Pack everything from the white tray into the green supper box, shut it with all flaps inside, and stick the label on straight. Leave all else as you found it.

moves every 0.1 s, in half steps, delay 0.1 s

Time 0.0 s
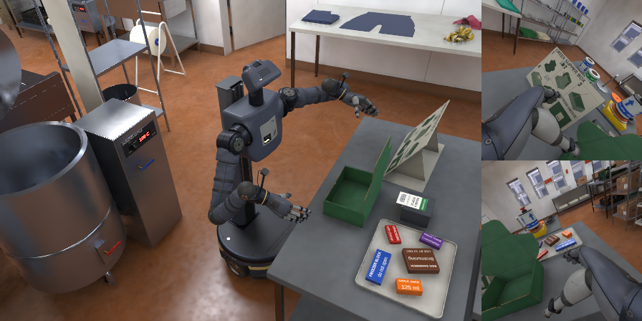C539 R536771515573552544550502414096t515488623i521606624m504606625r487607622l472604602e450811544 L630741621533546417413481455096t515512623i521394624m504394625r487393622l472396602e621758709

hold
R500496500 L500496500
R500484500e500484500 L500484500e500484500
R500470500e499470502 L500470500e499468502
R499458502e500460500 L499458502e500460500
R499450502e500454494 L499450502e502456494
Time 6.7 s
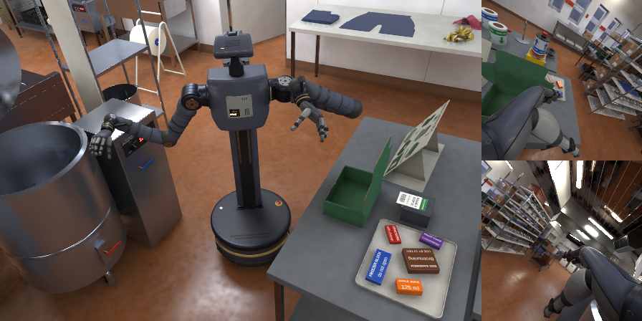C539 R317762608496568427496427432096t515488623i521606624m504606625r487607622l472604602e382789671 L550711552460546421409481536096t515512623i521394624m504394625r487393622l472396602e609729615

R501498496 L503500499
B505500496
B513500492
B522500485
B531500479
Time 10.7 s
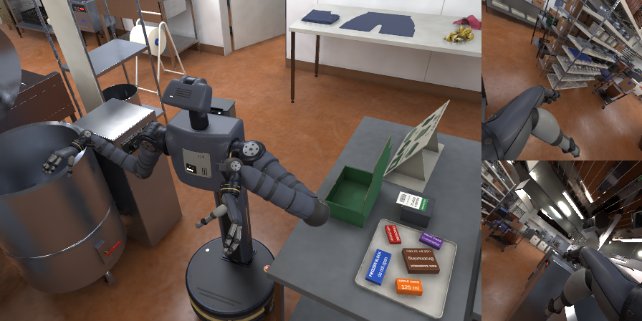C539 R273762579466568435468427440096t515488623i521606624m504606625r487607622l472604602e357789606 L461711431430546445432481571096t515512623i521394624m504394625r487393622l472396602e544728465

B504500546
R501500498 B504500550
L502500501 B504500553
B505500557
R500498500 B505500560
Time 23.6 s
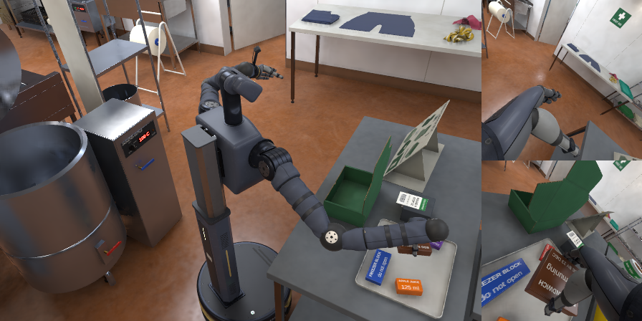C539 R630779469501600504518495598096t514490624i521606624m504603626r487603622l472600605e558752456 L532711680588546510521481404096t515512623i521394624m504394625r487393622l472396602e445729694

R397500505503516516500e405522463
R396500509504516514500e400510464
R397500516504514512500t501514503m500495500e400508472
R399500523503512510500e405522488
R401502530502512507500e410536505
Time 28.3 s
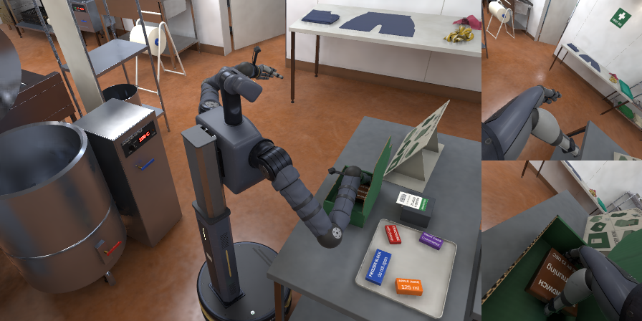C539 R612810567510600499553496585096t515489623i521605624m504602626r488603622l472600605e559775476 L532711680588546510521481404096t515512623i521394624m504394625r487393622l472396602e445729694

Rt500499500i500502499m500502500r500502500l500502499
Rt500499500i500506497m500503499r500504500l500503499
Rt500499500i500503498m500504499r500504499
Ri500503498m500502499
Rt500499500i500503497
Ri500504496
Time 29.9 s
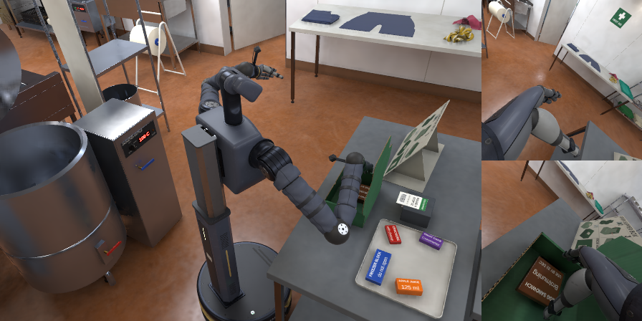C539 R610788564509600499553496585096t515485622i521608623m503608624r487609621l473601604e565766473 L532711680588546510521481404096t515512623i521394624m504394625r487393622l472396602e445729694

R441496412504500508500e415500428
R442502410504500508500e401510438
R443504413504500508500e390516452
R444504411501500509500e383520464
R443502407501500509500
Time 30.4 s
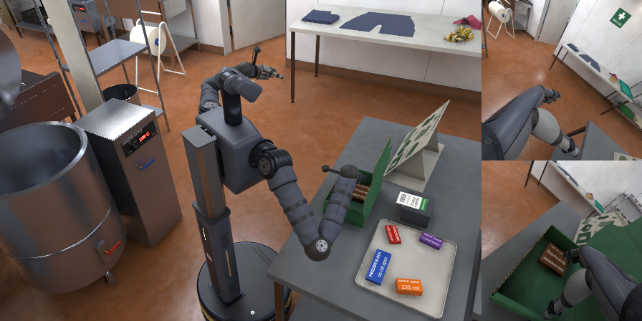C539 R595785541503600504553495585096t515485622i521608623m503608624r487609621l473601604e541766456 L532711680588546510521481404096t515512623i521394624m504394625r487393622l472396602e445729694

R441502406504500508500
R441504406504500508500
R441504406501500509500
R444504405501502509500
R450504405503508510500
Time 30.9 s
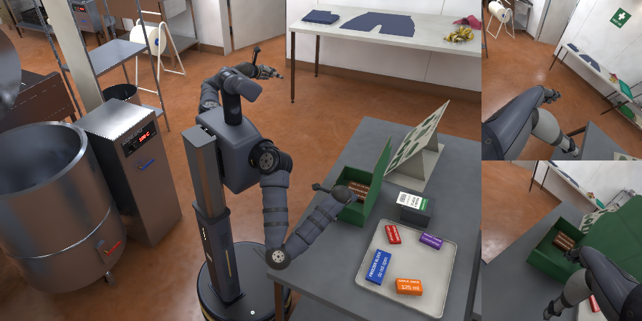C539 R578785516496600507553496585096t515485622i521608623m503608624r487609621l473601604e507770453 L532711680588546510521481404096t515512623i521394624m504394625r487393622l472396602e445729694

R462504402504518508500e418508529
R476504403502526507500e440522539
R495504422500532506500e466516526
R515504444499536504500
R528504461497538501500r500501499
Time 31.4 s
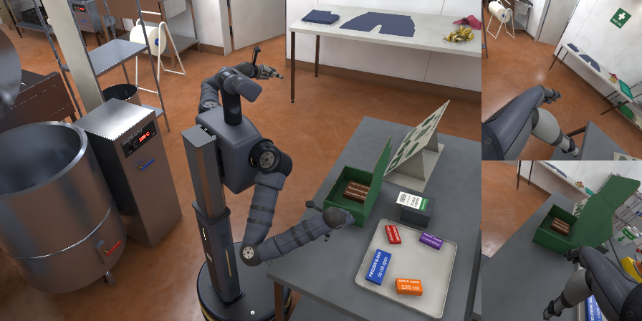C539 R569786493493599511566496575096t515485622i521608623m503608624r487609621l473601604e488772461 L532711680588546510521481404096t515512623i521394624m504394625r487393622l472396602e445729694

R535504472497538501500
R536504474497538501500
R538502477496536499500
R537502479496536499500
R537502479498536499500
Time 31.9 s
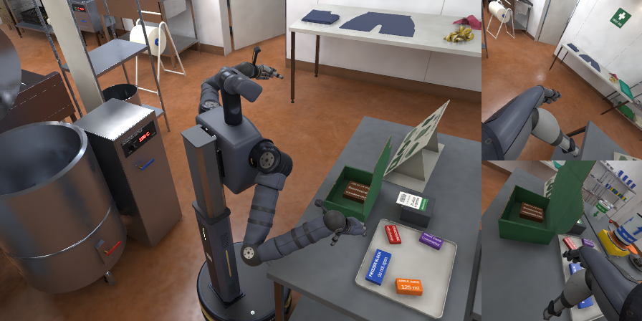C539 R579787483496599512590498544096t515485622i521608623m503608624r487610620l473601604e489774461 L532711680588546510521481404096t515512623i521394624m504394625r487393622l472396602e445729694

R537500479498538499500
R536500476496538499500
R535502478496536499500
R537502479496536499500
R537500479496536499500
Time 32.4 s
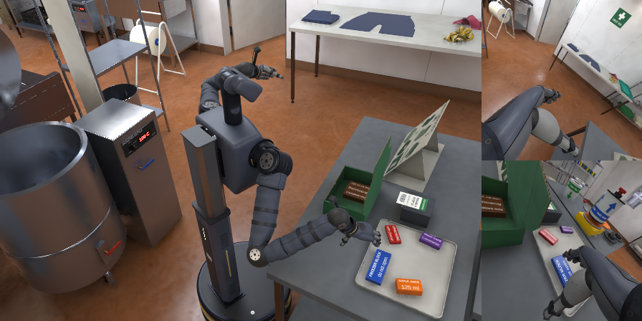C539 R589787477500599510600499510096t515485622i521608623m503608624r487610620l473601604e495776461 L532711680588546510521481404096t515512623i521394624m504394625r487393622l472396602e445729694

R537502479498536499500
R537502479498538499500
R537502479498538499500
R537500479496536499500
R537504479496536499500
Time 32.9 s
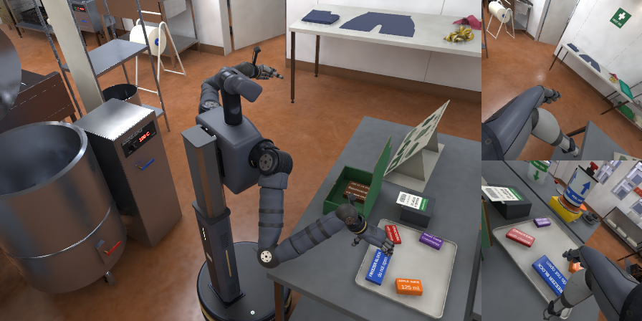C539 R600787470504600508597498474096t515485622i521608623m503608624r487610620l473601604e505779461 L532711680588546510521481404096t515512623i521394624m504394625r487393622l472396602e445729694

R535518478498534499500
R532536481498532499500
R521546488498520499500
R508546496498508499500
R500530500
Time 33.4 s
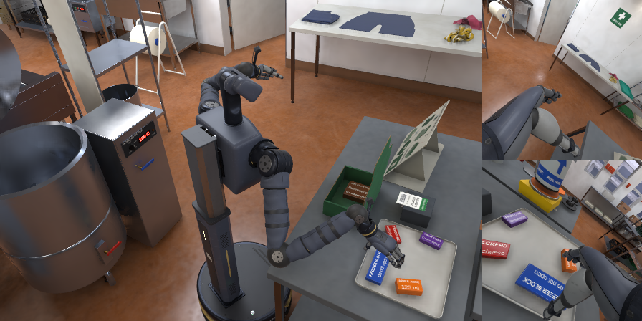C539 R608794465506600505585497447096t515485622i521608623m503608624r487610620l473601604e512782464 L532711680588546510521481404096t515512623i521394624m504394625r487393622l472396602e445729694

hold
hold
R500500500
Rt500505502i500495502m501497501r500497502l499496502
R500506500t500513502i500486502m501489501r500489502l499495503
R500512500t500513502m500489501r500488501l499495503
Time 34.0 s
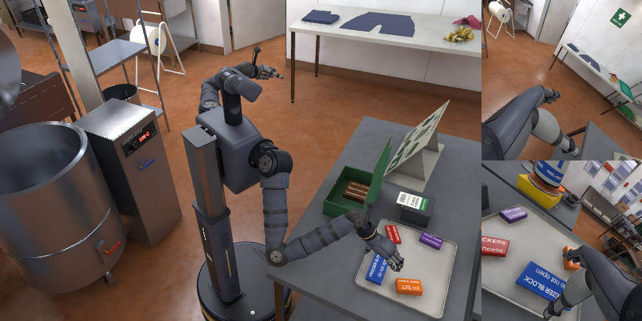C539 R608798465507600504584497446096t515486622i521607624m504608624r487609620l473600605e511783465 L532711680588546510521481404096t515512623i521394624m504394625r487393622l472396602e445729694

R500516500t500508501i500494500m500488500r500488500l500498501
R500520500t500505500i500497500m500495500r500495500
R500524500t500501500i500499500m500500501r500495500
R500526500t500506500i500496500m500501500
R499524502t500502500i500498500m500497500r500498500
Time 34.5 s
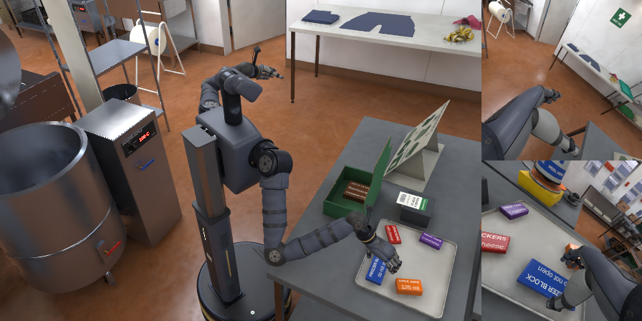C539 R609803465506600504584497446080t515500624i521594626m504595625r487595622l473594607e509784467 L532711680588546510521481404096t515512623i521394624m504394625r487393622l472396602e445729694

R499520502t500505500m500498499
R500516500t500499500m500497500
R499514497m500499500
R500514500
R500512500
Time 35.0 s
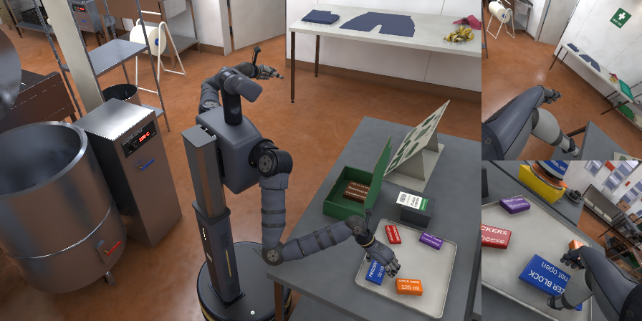C539 R608809465506600504584497446075t515502624i521592625m504593625r487593622l473594607e508785469 L532711680588546510521481404096t515512623i521394624m504394625r487393622l472396602e445729694

R500510500
R500508500
R500504500
hold
hold
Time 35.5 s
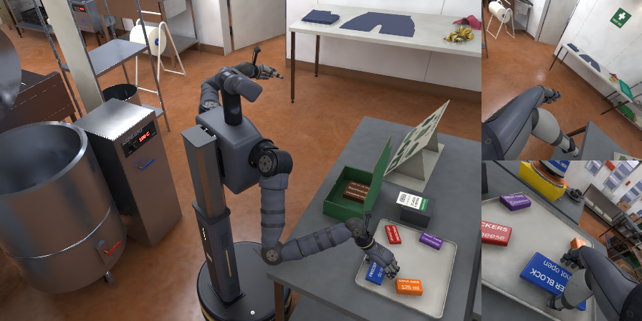C539 R608811465506600504584497446076t515502624i521592625m504592625r487593622l473594607e507786469 L532711680588546510521481404096t515512623i521394624m504394625r487393622l472396602e445729694

Rt500507500i500493500m500492500r500492500l500493502
Rt500512500i500489500m500488500r500488500l500489502
Ri500489500m500488500r500488500l500489501
Rt500499500i500499500m500501500r500495500l500496500
Rt500505500i500498500m500499500r500495500l500496500
Rt501514499i500494500m500497500r500497500
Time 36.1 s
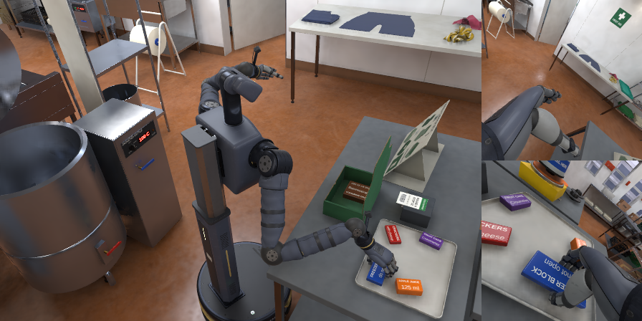C539 R608811465507600504584497446059t515509625i521583626m504583625r487581622l473583609e507786469 L532711680588546510521481404096t515512623i521394624m504394625r487393622l472396602e445729694

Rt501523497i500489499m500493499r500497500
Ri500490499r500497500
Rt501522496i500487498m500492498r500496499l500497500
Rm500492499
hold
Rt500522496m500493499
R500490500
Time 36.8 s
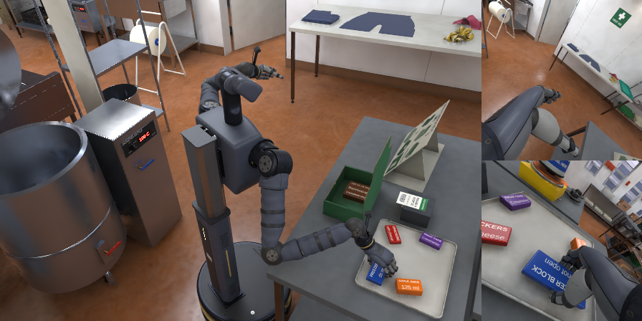C539 R608811465506600504584497446053t516513624i521580625m504580625r487580621l473577609e507786469 L532711680588546510521481404096t515512623i521394624m504394625r487393622l472396602e445729694

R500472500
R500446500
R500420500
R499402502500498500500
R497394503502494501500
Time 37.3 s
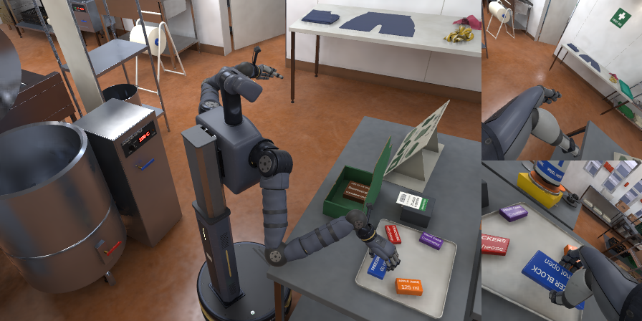C539 R608797465507600504584496446053t516513624i521581625m504580625r487580621l473577609e510784466 L532711680588546510521481404096t515512623i521394624m504394625r487393622l472396602e445729694

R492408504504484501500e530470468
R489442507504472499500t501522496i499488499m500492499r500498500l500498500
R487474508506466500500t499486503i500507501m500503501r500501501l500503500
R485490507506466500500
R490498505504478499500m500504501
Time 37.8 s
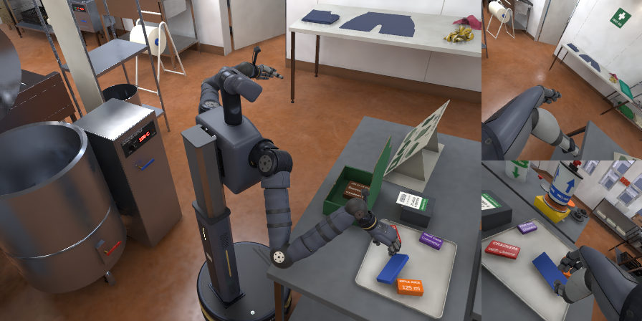C539 R606780467505599509594498466031t515528623i521572625m504575625r487577621l473578609e515778460 L532711680588546510521481404096t515512623i521394624m504394625r487393622l472396602e445729694

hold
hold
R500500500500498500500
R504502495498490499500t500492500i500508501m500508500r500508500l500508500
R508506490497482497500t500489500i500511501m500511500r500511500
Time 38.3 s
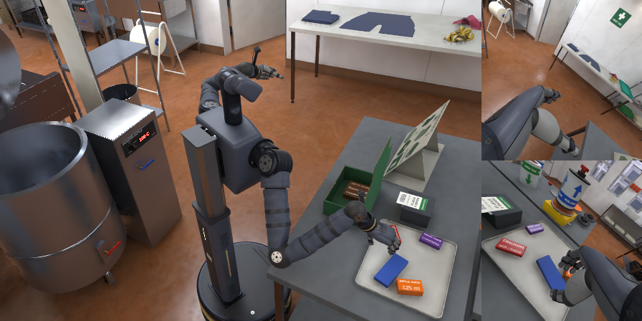C539 R605780468505599511597498475046t515516625i521577625m504577625r487578622l473580609e513778460 L532711680588546510521481404096t515512623i521394624m504394625r487393622l472396602e445729694

R512510485497474497500i500510500
R515514482495468496500l501501500
R517514481495464496500l500502500
R515512480495464496500
R515512482495464496500l500502499
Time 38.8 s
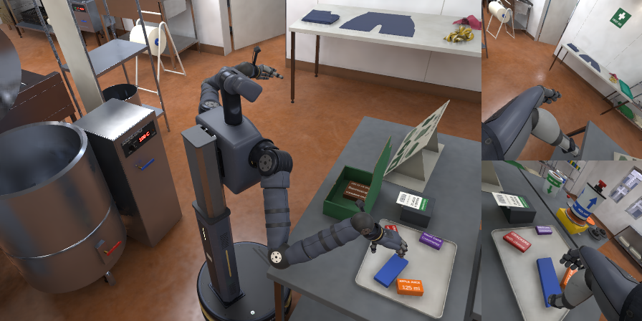C539 R609784463505600508600495503068t515505625i521588625m504588625r487589622l473589609e513776458 L532711680588546510521481404096t515512623i521394624m504394625r487393622l472396602e445729694

R515514482495466496500
R515514480496466494500
R515512480494464494500l499503499
R515512482493464496500
R515512482495464496500
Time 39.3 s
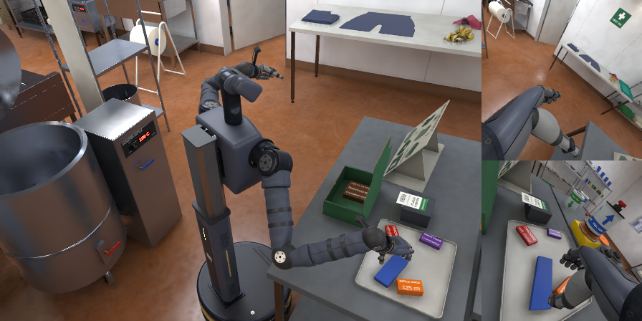C539 R613787457507600505592492537068t515505625i521588625m504588625r487589622l473587610e516773455 L532711680588546510521481404096t515512623i521394624m504394625r487393622l472396602e445729694

R515514482495464496500
R515514480495466496500
R515514480495466496500
R515512482493464496500
R515512482493464496500
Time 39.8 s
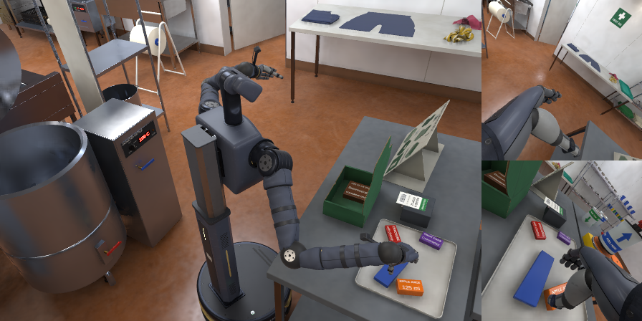C539 R617791452509600503574491567068t515505625i521588625m504588625r487589622l473588610e524768452 L532711680588546510521481404096t515512623i521394624m504394625r487393622l472396602e445729694

R515514482495464496500
R515512480495464496500
R515512480495466496500
R515514482495466496500
R515514482493464496500
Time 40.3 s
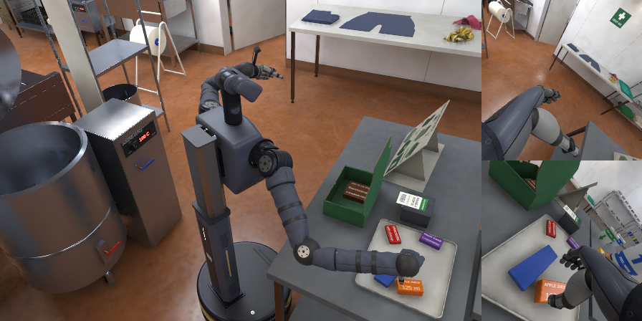C539 R622795446513599502547493588068t515505625i521588625m504588625r487589622l473588610e535761450 L532711680588546510521481404096t515512623i521394624m504394625r487393622l472396602e445729694

R515512482493464496500
R515512482495466496500
R512510485497474497500
R508506490496482499500
R504502495
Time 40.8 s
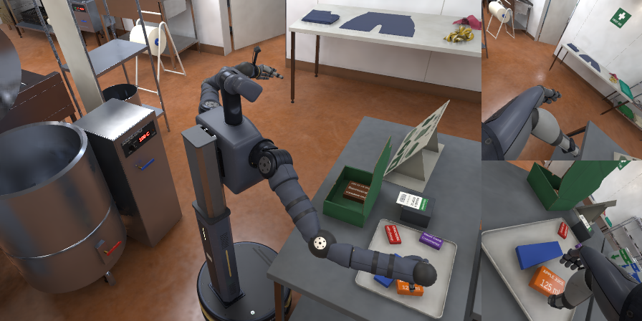C539 R625798442516599501518496598068t515505625i521588625m504588625r487589622l473588610e547753451 L532711680588546510521481404096t515512623i521394624m504394625r487393622l472396602e445729694

R501498498498498499500
hold
R500500500
R500504500
R503520499
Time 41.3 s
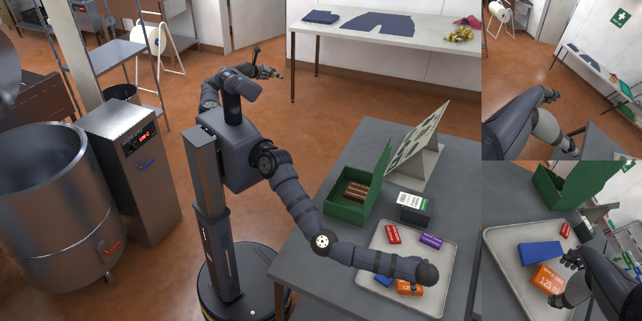C539 R626798441516599501516497599068t515505625i521588625m504588625r487589622l473588610e549752451 L532711680588546510521481404096t515512623i521394624m504394625r487393622l472396602e445729694

R504536499
R504542499
R505544498
R503536499
R500524500
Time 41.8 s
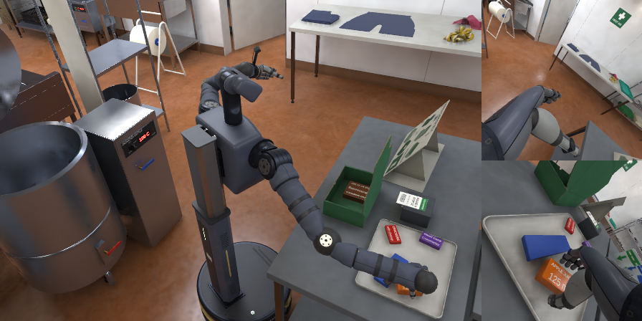C539 R627809441516599501516497599068t515505625i521588625m504588625r487589622l473588610e552753453 L532711680588546510521481404096t515512623i521394624m504394625r487393622l472396602e445729694

R500514500
R500504500
hold
hold
Rt500503500i500495500m500496500r500496500l500499500
Rt500511500i500488500m500488500r500488500l500491500
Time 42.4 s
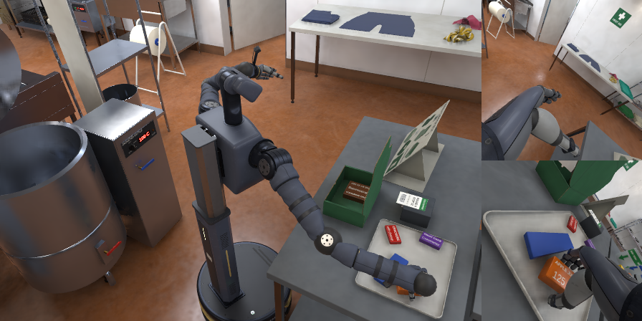C539 R627811441516599501516497599068t515505625i521588625m504588625r487589622l473588610e553754454 L532711680588546510521481404096t515512623i521394624m504394625r487393622l472396602e445729694

Ri500488500m500488500
Rt500510500i500488500m500488500r500488500
Rt500509500i500495500m500495500r500495500l499494499
Rt500499500i500499500m500500499r500494500l499497499
Rt501508498i500497499m500499499r500498500l500495500
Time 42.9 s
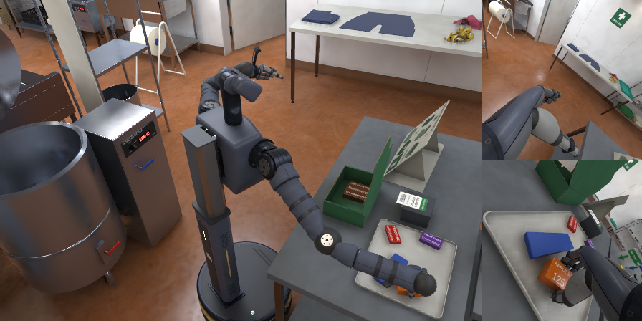C539 R627811441516599501516497599045t515515625i521575626m504575626r487575622l473576610e553754454 L532711680588546510521481404096t515512623i521394624m504394625r487393622l472396602e445729694

Rt501517497i500492499m500496499r500497499l500498500
Rt502524495i499489498m500494499r501497499
Rt501522496
Rt501524495i499486497m500492498l500497500
hold
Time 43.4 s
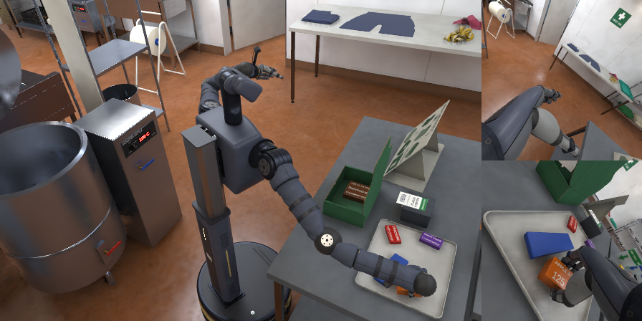C539 R627811441516599501516497599043t516517624i521575625m504575625r488574622l472573609e553754454 L532711680588546510521481404096t515512623i521394624m504394625r487393622l472396602e445729694

hold
R500480500l501499500
R500458500
R500430500
R497408503e484472478
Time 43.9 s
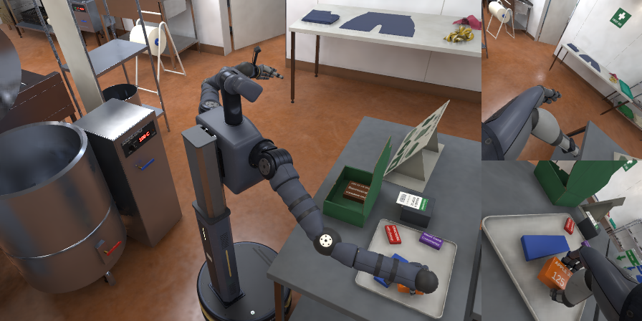C539 R627805441516599501516497599043t516517624i520574625m503574625r488574622l473572609e552753453 L532711680588546510521481404096t515512623i521394624m504394625r487393622l472396602e445729694

R488400511501502504500
R475406523503506510500t499524495i500487498
R454434541506510519500
R436466556506512525500e451520488
R427486564508512526500e438516483
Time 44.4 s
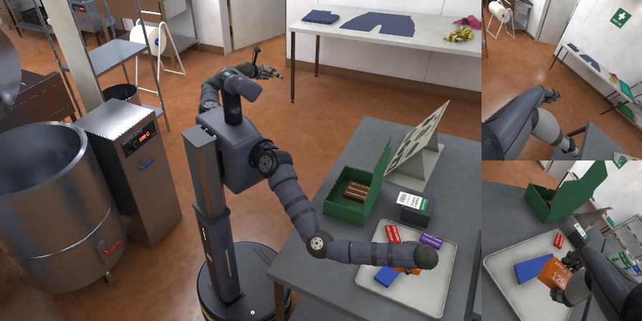C539 R619782448506600502522496598043t515517624i521574625m503574625r488574622l473572609e545751449 L532711680588546510521481404096t515512623i521394624m504394625r487393622l472396602e445729694

R422496566508512526500e431508480
R420500568506510521500e428516488
R418500565506510515500e427528498
R415502564504508508500
R413502563501504503500
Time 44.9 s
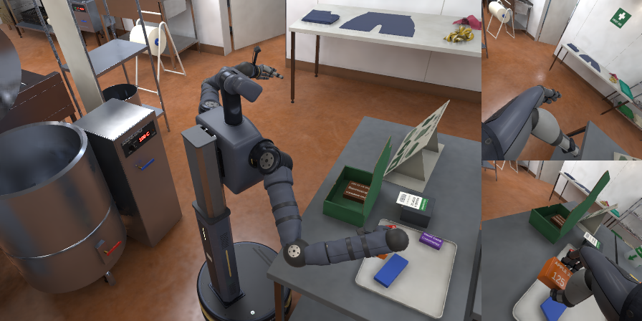C539 R597781466488599507532497595043t515517624i521574626m503574625r488574622l473572609e526756445 L532711680588546510521481404096t515512623i521394624m504394625r487393622l472396602e445729694

R413500563501502498500
R416500566500502494500t499524495r500497500l499500500
R427502577499504491500
R442502588499504491500
R471502598498506493500e478532526
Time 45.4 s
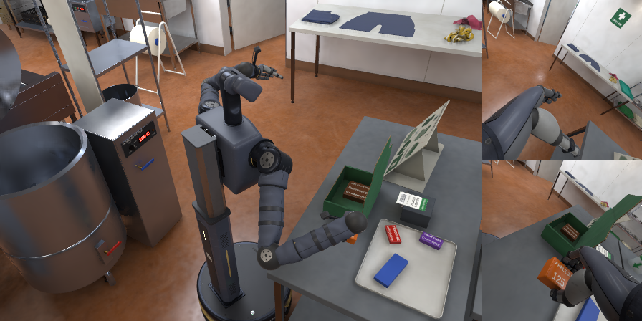C539 R575781486494600505535498594043t515517624i521574626m503574625r488574622l472572610e503766451 L532711680588546510521481404096t515512623i521394624m504394625r487393622l472396602e445729694

R499500601498506493500
R525500600498506493500
R541502596498506493500
R550500593498506493500
R553500592499508491500
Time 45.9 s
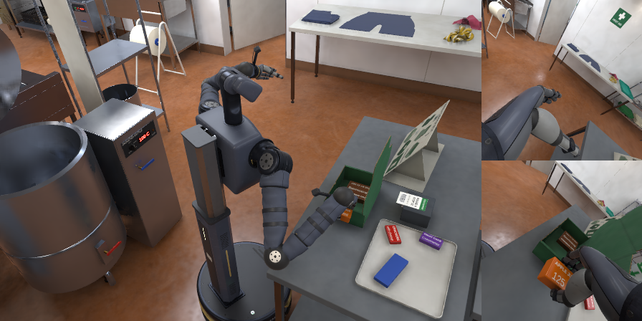C539 R579782513501600502541498591043t514517624i521574626m503574625r488574622l472572610e509771454 L532711680588546510521481404096t515512623i521394624m504394625r487393622l472396602e445729694

R553500592499508491500
R552500594499506491500r500496499l501498500
R555500593499506491500
R555500593498508493500e616470525
R552500590498508493500e612470536
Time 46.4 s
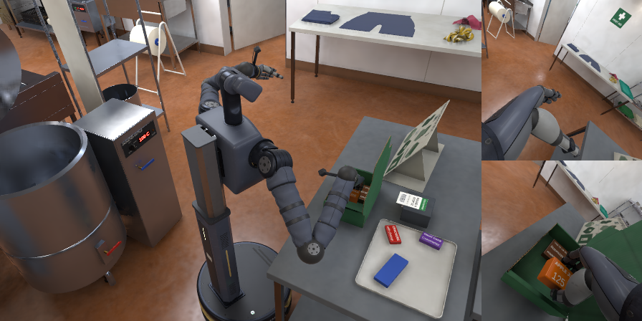C539 R594782539507600499546498589043t515516624i521574626m503574625r487574622l472572610e538765454 L532711680588546510521481404096t515512623i521394624m504394625r487393622l472396602e445729694

R551500585499506491500e598478546
R552500583499506491500e585502567
R552500583498508493500e570528585
R543500572498506493500
R532500553498504495500
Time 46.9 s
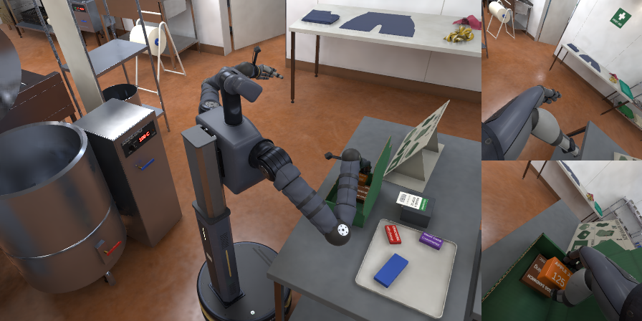C539 R608782562513599495552497585043t515516624i521574626m503574625r487573622l472572610e565764470 L532711680588546510521481404096t515512623i521394624m504394625r487393622l472396602e445729694

R519500530
R507498511
R502498501501500498500
hold
R500500500
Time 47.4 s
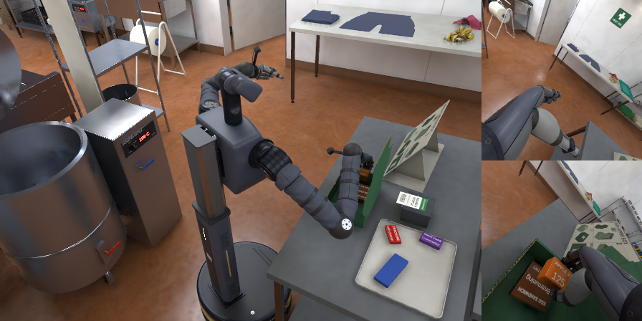C539 R611782567515599494553497585043t515516624i521574626m503574625r487573622l472572610e570767480 L532711680588546510521481404096t515512623i521394624m504394625r487393622l472396602e445729694

R501514503
R502534505
R501556503
R500572500
R500568500
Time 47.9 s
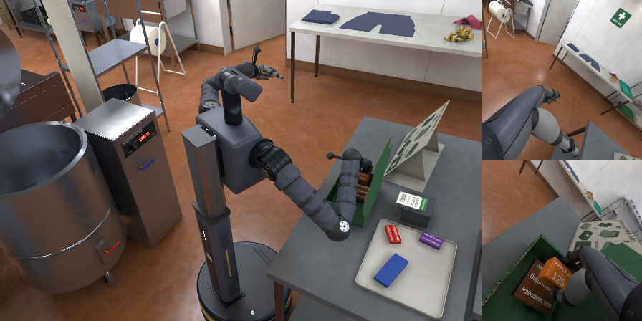C539 R612792568515599494553497585043t515516624i521574625m503574625r487573622l472572610e567769479 L532711680588546510521481404096t515512623i521394624m504394625r487393622l472396602e445729694

R499552502
R500536500
R498524499
R498514499i501487498r500497499l499499500
hold
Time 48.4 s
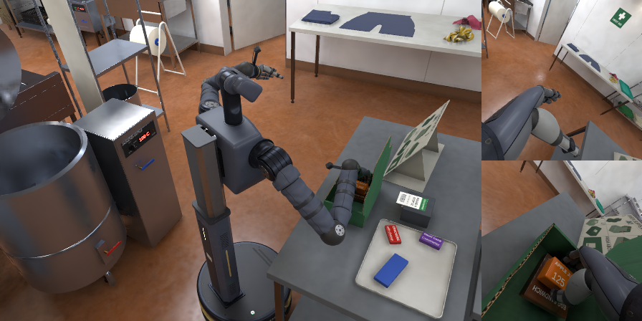C539 R612804568515599494553497585043t515516624i521574626m503574625r487573622l472572610e562773478 L532711680588546510521481404096t515512623i521394624m504394625r487393622l472396602e445729694

hold
R500500500t499521496i500489498m501493499r500498500
Rt500510499i500495499m500497499r500499500
Rt500499500i500501500m500501500r500501500l500501500
Rt500498500i500502500m500502500r500502500l500502500
Rt500497500i500503500m500503500r500503500l500504500
Rt500497500i500504500m500504500r500504500l500505500
Rt500492500i500510500m500509500r500510500l500514500
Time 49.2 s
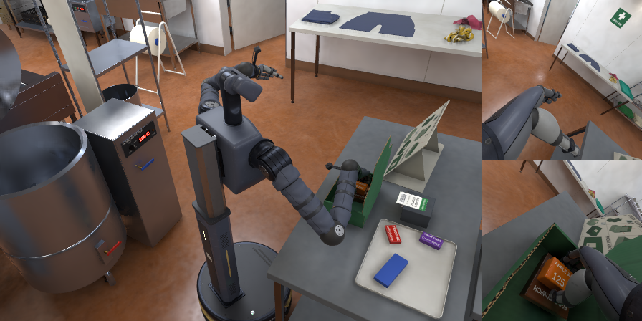C539 R612804568515599494553497585048t515514625i522576626m504576625r487576622l472574610e562774478 L532711680588546510521481404096t515512623i521394624m504394625r487393622l472396602e445729694

Rt500486500i499516500m500516500r500517500l500520497
Rt500489500
hold
hold
R500490500l501500500
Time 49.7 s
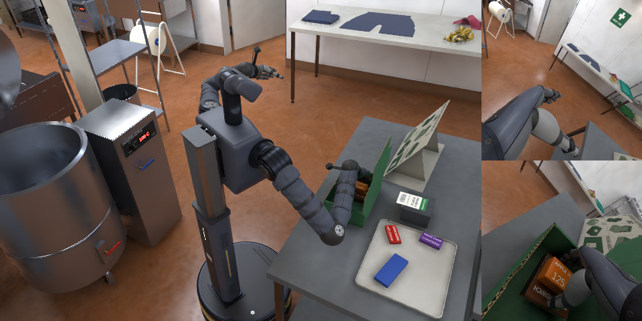C539 R612804568515599494553497585077t515501625i521593626m504592625r487593622l472595607e562774478 L532711680588546510521481404096t515512623i521394624m504394625r487393622l472396602e445729694

R500474500l501499501
R500448500
R499426497l500499500
R487426476501500503500
R469442447l499502499
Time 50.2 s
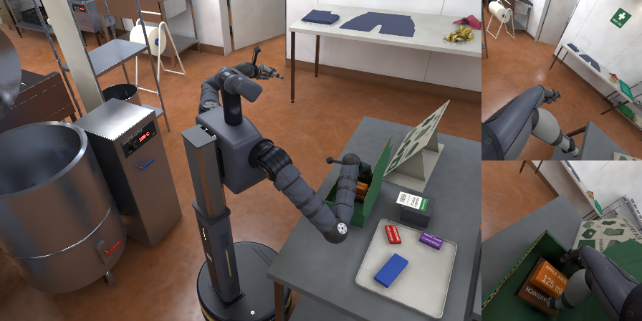C539 R612793568515599494553497585078t515500625i521593626m504593625r487594622l473593608e566770478 L532711680588546510521481404096t515512623i521394624m504394625r487393622l472396602e445729694

R458468424502500505500e465452418
R454488419504500506500e437472419
R451498415502500505500e409510437
R448502410502500507500e391526448
R448504406502500507500e380524455
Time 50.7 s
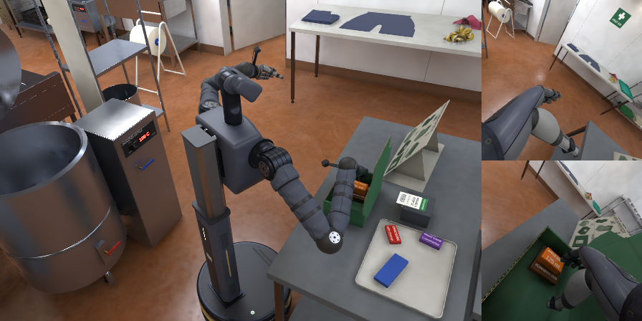C539 R600785549512599498553496585078t515500625i521593626m504593625r487594622l473591608e553764460 L532711680588546510521481404096t515512623i521394624m504394625r487393622l472396602e445728694

R448504404502500507500e374532474
R448502404502500507500e373530488
R448502404502500507500e375516493
R448504404502500507500e380504497
R446504405502500507500e385498503
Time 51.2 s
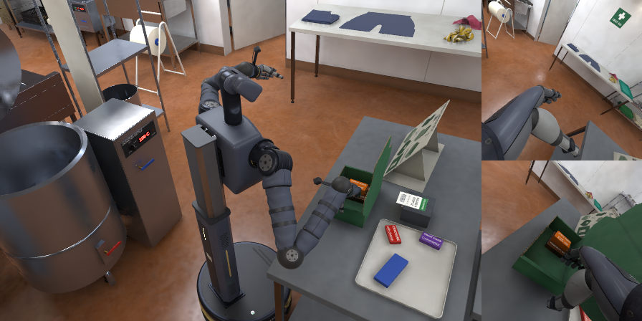C539 R585785523506600501553496585078t515500625i521593626m504593625r487594622l473591608e518771454 L532711680588546510521481404096t515512623i521394624m504394625r487393622l472396602e445728694

R448502404502502507500
R452502401502506507500
R462504400502512507500e423506527
R473504400502522507500e445520536
R491504415501530504500e466514526
